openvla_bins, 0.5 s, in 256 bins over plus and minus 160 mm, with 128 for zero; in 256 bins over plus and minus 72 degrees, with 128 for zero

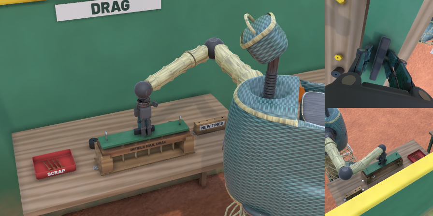R -92 111 2146, 1 87 50, 36 46 -81, 44. Camera 2116, 0 -86 -51

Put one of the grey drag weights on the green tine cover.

118 87 107 128 103 113 100
